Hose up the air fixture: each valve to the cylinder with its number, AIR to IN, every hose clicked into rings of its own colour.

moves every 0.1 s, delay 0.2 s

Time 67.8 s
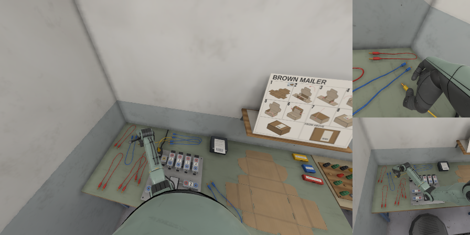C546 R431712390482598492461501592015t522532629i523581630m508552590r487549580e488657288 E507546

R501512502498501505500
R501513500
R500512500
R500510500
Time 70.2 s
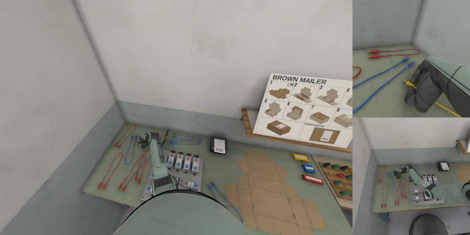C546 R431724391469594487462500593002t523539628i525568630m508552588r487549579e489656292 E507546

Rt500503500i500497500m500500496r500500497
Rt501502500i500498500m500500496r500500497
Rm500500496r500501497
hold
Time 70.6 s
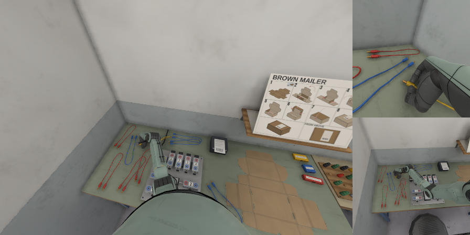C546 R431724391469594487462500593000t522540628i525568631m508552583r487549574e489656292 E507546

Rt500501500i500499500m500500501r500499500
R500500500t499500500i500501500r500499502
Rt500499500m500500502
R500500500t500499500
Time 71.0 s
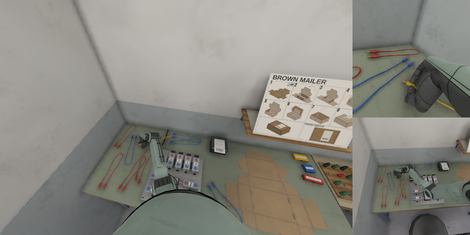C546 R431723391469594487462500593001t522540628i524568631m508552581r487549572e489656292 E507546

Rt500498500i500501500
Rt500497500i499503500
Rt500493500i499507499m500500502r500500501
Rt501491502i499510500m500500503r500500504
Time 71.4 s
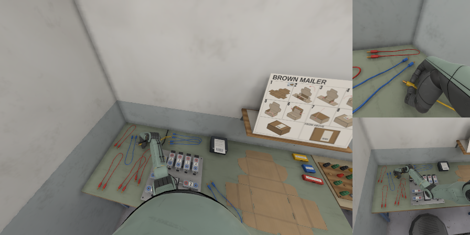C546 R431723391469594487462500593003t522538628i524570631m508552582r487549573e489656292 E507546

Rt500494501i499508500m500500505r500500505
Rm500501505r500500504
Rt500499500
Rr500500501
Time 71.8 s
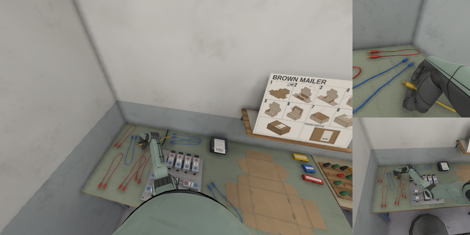C546 R431723392469594487462500593016t522531629i523579631m508552586r487548577e489656292 E507546

Rr500500501
R500499500m500500501
R500498500
R500496500t500501500
R500491500t500502500
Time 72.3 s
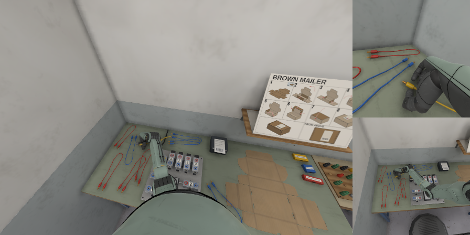C546 R431723391469594487462500593018t522530629i523580631m508553589r487548579e489656292 E507546

R499484500
R499476500501500499500
R499468501501499498500
R499462501502499497500
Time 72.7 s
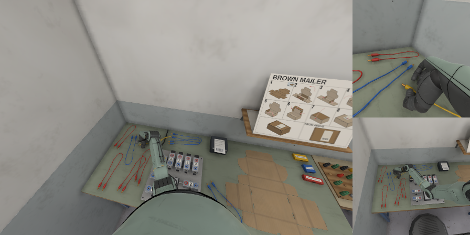C546 R431719391469594487462500593016t522531629i523580631m508553590r487548579e490656291 E507546

R499460501502499496500
R499469497503499491500
R499480493505500486500
R499500492505501487500
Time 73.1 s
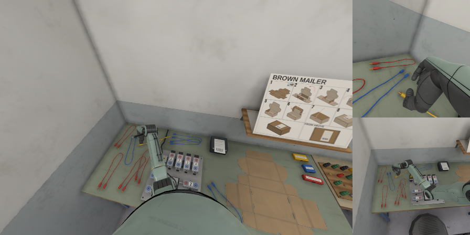C546 R431703392473596490461499592016t522532629i523580631m508553590r487548580e489656290 E507546

R500517493503501491500
R501523494501500494500
R501518497501500496500
R501510499
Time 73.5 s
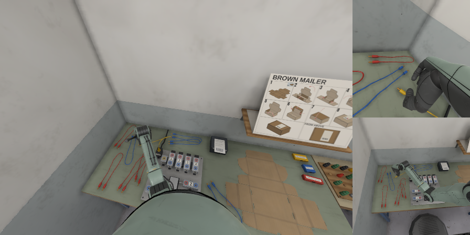C546 R432704389491600497462500593016t522532629i523580631m508553590r487548580e486658287 E507546

hold
hold
R500503501499501503500i500499500
R501508503498502506500t500501499i500498499
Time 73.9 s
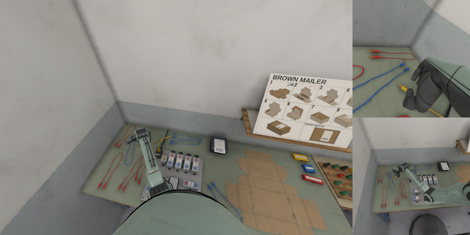C546 R432707388494600498462500593016t522532629i523580631m508553590r487548580e486658285 E507546

R502513505497503509500t500504498i501495498m500500498r500500498
R502515505496504512500t500501500i500499500m499500500r500500501
R501515504496504512500i500501501r500500501
R501514504497504510500m500500501
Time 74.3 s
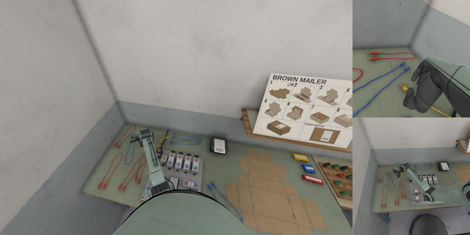C546 R432711389486599495465500594013t522533628i523578630m508553589r487548579e487658286 E507546

R501510503498504508500
R501508502498503506500
R500510500
R500512500
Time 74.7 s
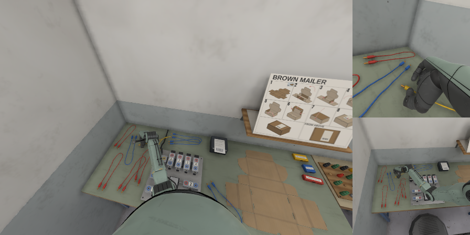C546 R432717391469595491471500596013t522533629i523579631m508553589r487548580e489658287 E507546

R500512500
R500509500
R500506500
R500504500
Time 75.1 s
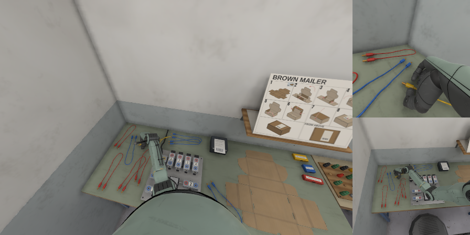C546 R431722391467594490471500596013t522533629i523579631m508553589r487548580e490658288 E507546

hold
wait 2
Rt500503500i500496500
Rt500505500i500495500
Ri501495500
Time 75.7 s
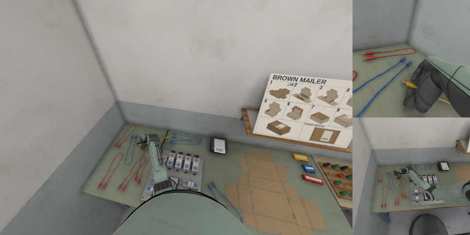C546 R431723391467594490472500596013t522533629i523579631m508553589r487548580e489657288 E507546

Ri501495500
Ri501495500
Rt500502500i500495500
Rt500502500i500495500
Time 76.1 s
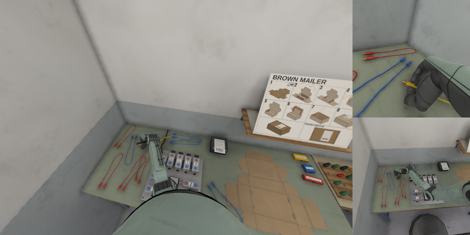C546 R431723391468594490472500596006t522538629i524573631m508553589r487548580e489657288 E507546

Rt500503500i500495500
Rt500499500i500499500
Rt500502498i500498498m500500499r500500499
Rt501506497i501495496m500500496r500500496
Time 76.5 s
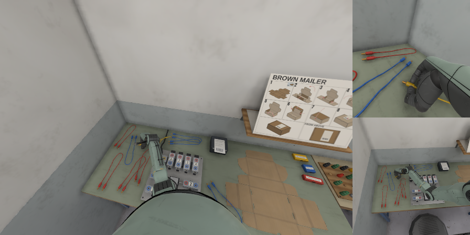C546 R431723391467594490472500596002t522540629i524568631m508553589r487548580e489657288 E507546

Rt501508496i501493496
Rt501507497i501494497m500500496r500500496
Rt501507497i501493497m500500496r500500497
Rm500500496r500500497
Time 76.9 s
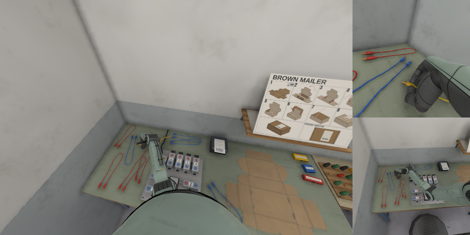C546 R431723391468594490472500596000t522541628i525567630m508553586r487549577e489657288 E507546

Rm500500496r500500497
Rm500500496r500501497
R500494500
R500485500m500500497r500501497
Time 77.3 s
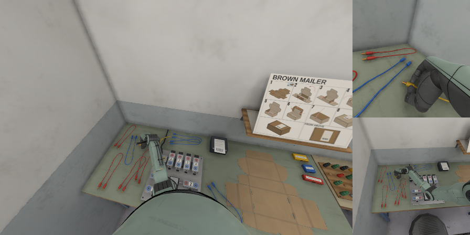C546 R431723391468594490472500596000t522541628i525566630m508553581r487549573e489657288 E507546

R503475498502497499500
R508468494506492497500m500501498r500501498
R513466491510488496500
R517468487513484494500m500501499r500502499
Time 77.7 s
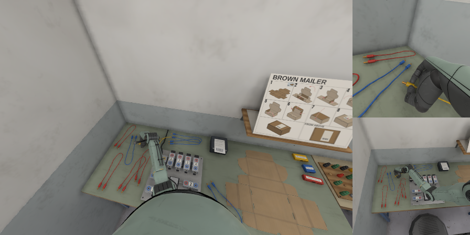C546 R432717390468594491470499595000t522541628i525566630m508553577r487550569e490658286 E507546

R518469485515482493500
R519470485515481493500
R520472485515481492500
R520473484515481492500
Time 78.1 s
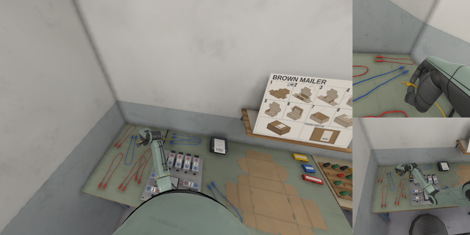C546 R439703386477597504449485585000t522541628i525566630m508554576r487552568e494662278 E507546

R520475483514481492500
R521478483515482492500
R521483483515482492500
R522488482515482491500
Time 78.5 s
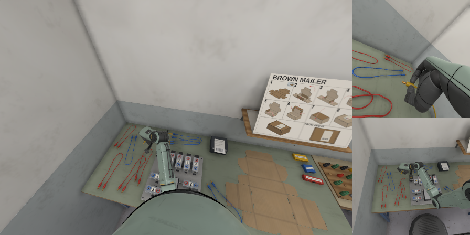C546 R447691380485597520428475565000t523541628i525566630m508554576r487552568e499665271 E507546

R523492482515482491500
R524496482515482491500
R524499482515482491500
R524501481515482491500
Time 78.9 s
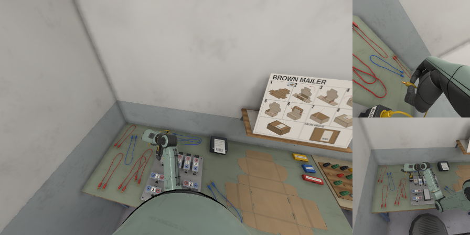C546 R458684372489590542409474532000t523541628i525566630m508554576r487552568e502667262 E507546

R524503481515482491500
R524506481515482491500
R524508482515483491500
R524511483515483491500
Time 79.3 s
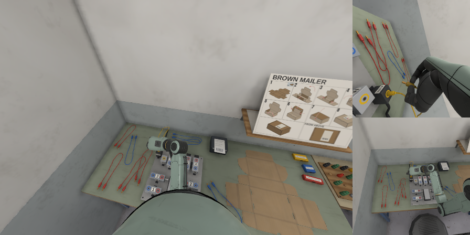C546 R469683365487580559401483501000t523541628i525566630m508554576r487552568e504668254 E507546

R519519486512486493500
R510529493507493496500
R504531498
R501525499500499499500
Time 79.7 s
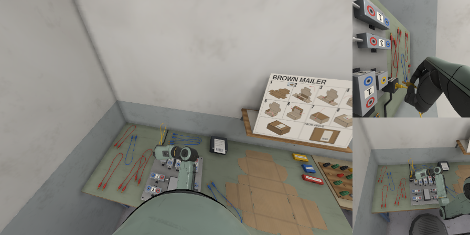C546 R478686358480568571403497476000t523541628i525566630m508554576r487552568e504668247 E507546

R500515499
R501506499
hold
hold
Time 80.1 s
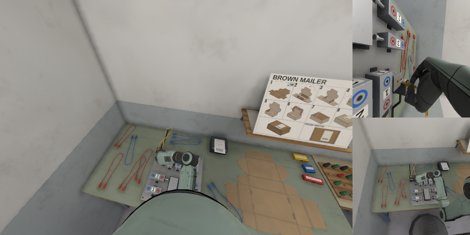C546 R479698357478565572404500471000t523541628i525566630m508554576r487552568e504668244 E507546

hold
hold
hold
R500500500
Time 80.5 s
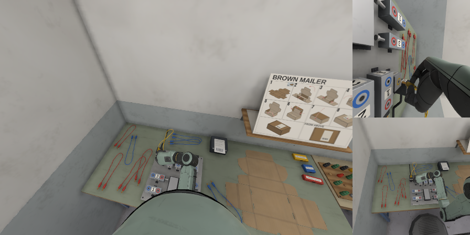C546 R479699357479566572404500472000t523541628i525566630m508554576r487552568e504668244 E507546

hold
hold
hold
hold
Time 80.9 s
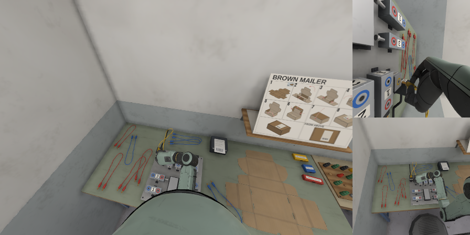C546 R479699357479566572404500472000t523541628i525566630m508554576r487552568e504668244 E507546

hold
hold
hold
hold
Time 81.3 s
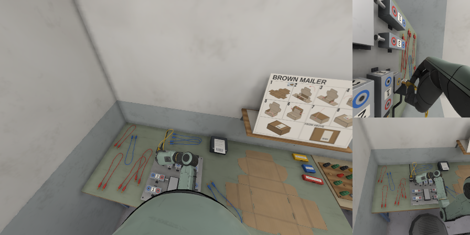C546 R479699357479566572404500472000t523541628i525566630m508554576r487552568e504668244 E507546

hold
hold
hold
hold
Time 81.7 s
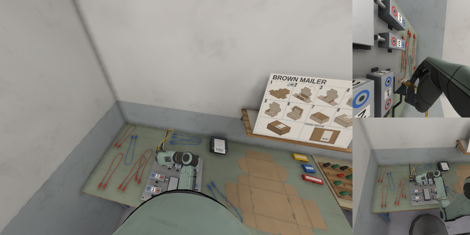C546 R479699357479566572404500472000t523541628i525566630m508554576r487552568e504668244 E507546

R498503504499500504500
R497507507498500508500
R498508505498500506500
R499506502
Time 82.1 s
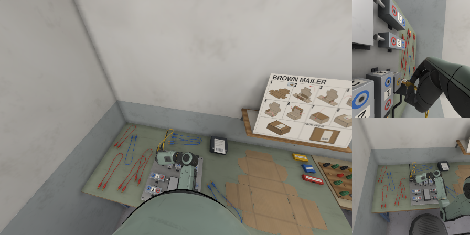C546 R479699358477566572404498472000t523541628i525566630m508554576r487552568e504668245 E507546

R499504500
R499504499
R499503500
R499502501
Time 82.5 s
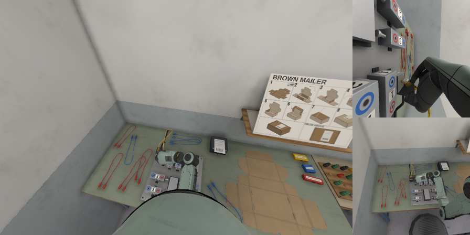C546 R478702359474566571404492472000t523541628i525566630m508554576r487552568e504668247 E507546

R500502500
R501502498
R501501496
R502501494
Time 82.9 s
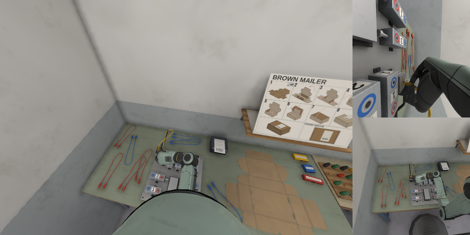C546 R478703359474566571404492472000t522541628i525566630m508554576r487552568e504668247 E507546

R502502493
R502502493
R502502494
R501501496
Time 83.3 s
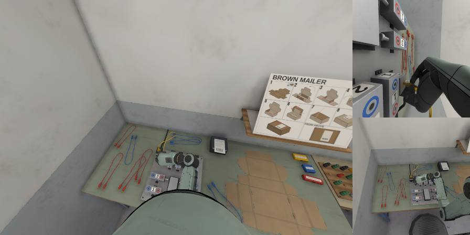C546 R479703357474565571404492472000t522541628i525566630m508554576r487552568e504668245 E507546

hold
hold
hold
hold
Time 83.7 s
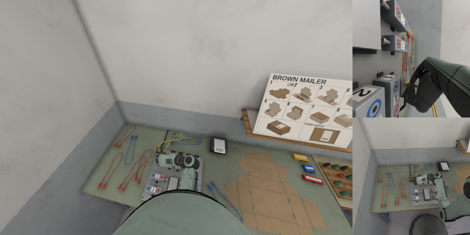C546 R479704356474565571404492472000t522541628i525566631m508554576r487552568e503668244 E507546

hold
hold
hold
hold
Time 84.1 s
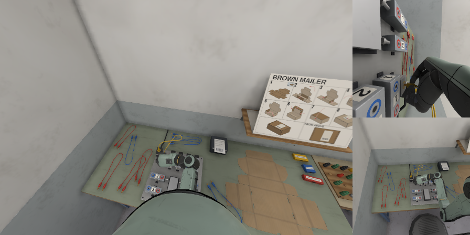C546 R479704355474565571404492472000t522541628i525566631m508554576r487552568e503668243 E507546

hold
Rt503507498
Rt503512495i502488493m500500501r500499501
Rt504520491i504482488
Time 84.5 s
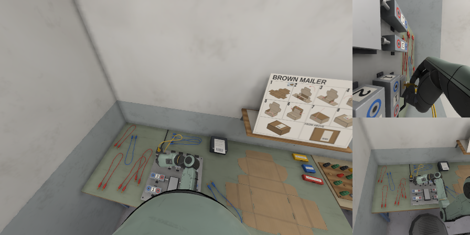C546 R479704355474565571404492472000t522541628i525566631m508554576r487552568e503668243 E507546

R500502500t504524487i505478484
R500503500r500500499
R500504499t505525486i506476483m500500499
R500505499
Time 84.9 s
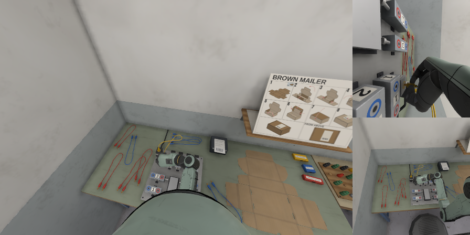C546 R479704356474565571404492472000t522542628i525567631m508554577r487551569e503668244 E507546

R500507500
R500507500
R500508499
R500509499
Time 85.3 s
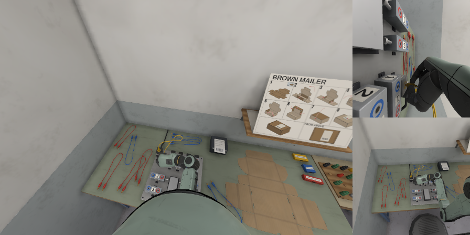C546 R479705356474565571404492472000t522542629i524567632m508554576r487551568e503668244 E507546

R499509500
R499508500
Rt505524486
hold
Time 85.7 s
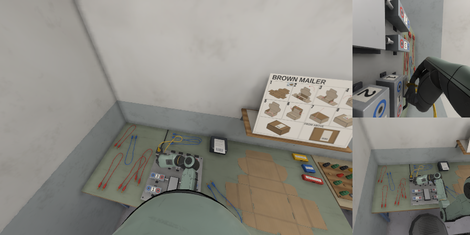C546 R479706356474565571404492472000t521542628i524567632m508554576r487551568e503668244 E507546

hold
hold
R500504500500500500500t503515492i503484490
R500501500t501503499i501497499
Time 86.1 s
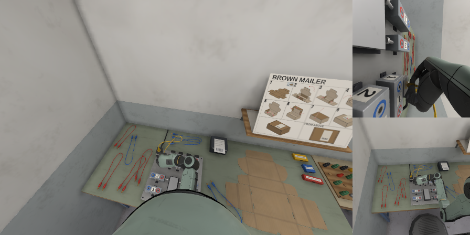C546 R479706356474565571404492472000t520542628i524567632m508554576r487551568e503668244 E507546

R500500500t500499500i499500500
R500499500i499501500
R500493502t500499500i499502500
R499488504t500499500
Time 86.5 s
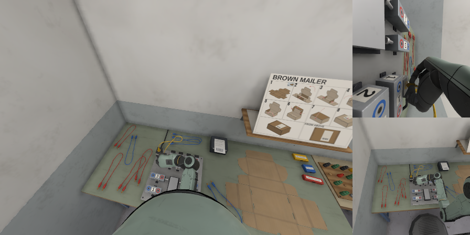C546 R479705355474565571404492472000t521542628i526567632m508554576r487551568e503668243 E507546

R499485504t500495500i499504500
R500486503t501493500i499508499m500499506r500498505
R500492502t501496500i499506499m500498509r500499506
Rt501500500i500502499m500498509r500499506
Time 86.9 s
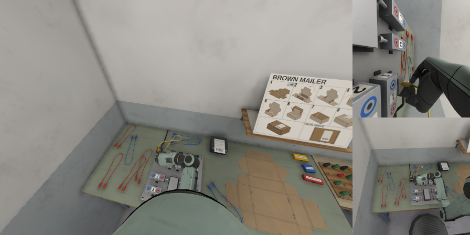C546 R479701357474565571404492472004t520539628i524570632m508554576r487551568e504668244 E507546

Rt501503500m500500507r500499507
hold
Rm500501503r500499504
Ri500498500
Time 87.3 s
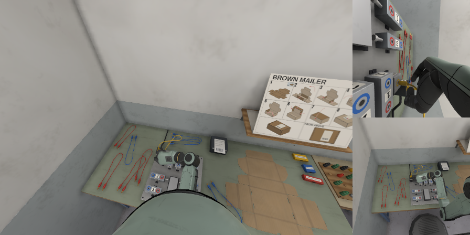C546 R479699357474565571404492472009t522536628i524575631m508552585r487549574e504668245 E507546

Rt500503501i500495500
R500501500i501495500
R500502500t500503500i501495500
Rt500503500i501495500
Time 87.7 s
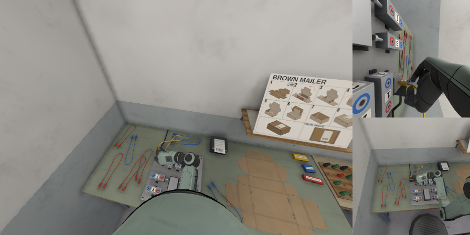C546 R479699357474565571404492472005t522539629i524573631m508553589r487548579e504668245 E507546

R500501500t500503500i500495500
R500501500t500504500i500495500
R500502500t500504500i500496500
R500502500t500505500i501495499
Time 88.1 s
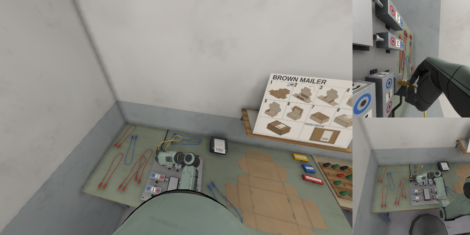C546 R479699357474565571404492472000t522542629i525566631m508553589r487548579e504668245 E507546

R500504500t500505499i500499499
R500507500t500502499
R500509500t501504497i501494497m500500499r500500499
R500510500m500500498r500501498
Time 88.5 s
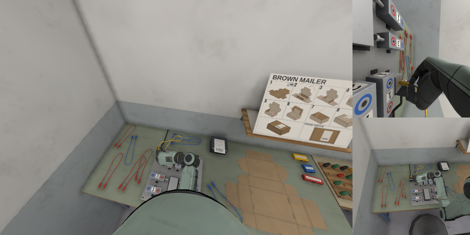C546 R479700357474565571404492472000t521546629i525564632m508553589r487548579e504668245 E507546

R500513500t502504498m500500497
R500515500t502505498i501493497r500500498
Rm500500498r500500498
Rt502506498i501493497m500500498
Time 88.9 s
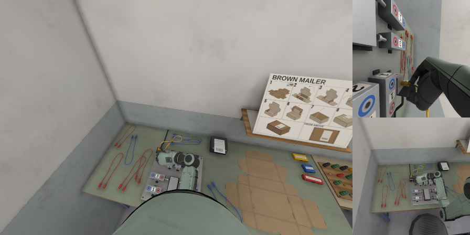C546 R479702358473565572404492472000t521546628i525564630m508553587r487549578e504668246 E507546

R500511501i501492497r500500498
Rt503507498
R500510501r500500499
R500506501t502502499i500497499m500499501r500500501
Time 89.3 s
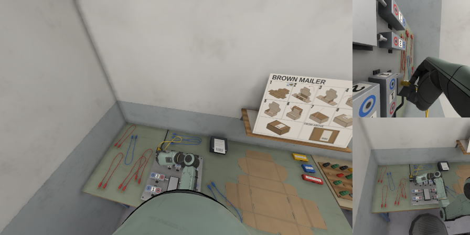C546 R479702358473565572404492472000t521546627i525564630m508553585r487549575e504668246 E507546

R499501500500500500500t502493501i499508500m499500502r500500503
R499500501t502487501i498515500m499499504r500500505
R499499501t501486502i498516501m500500503
R500497500t500491501i499509501m500500502
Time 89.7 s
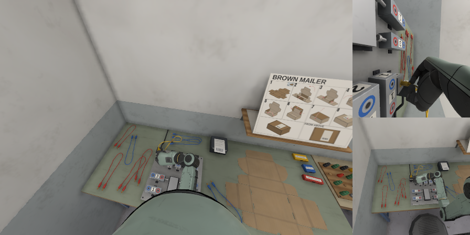C546 R479701357474565571404492472000t522543628i525568630m508553586r487549577e504668245 E507546

R500495498t500497500m500500501
R501489496m500500501
R503482493
R505474488
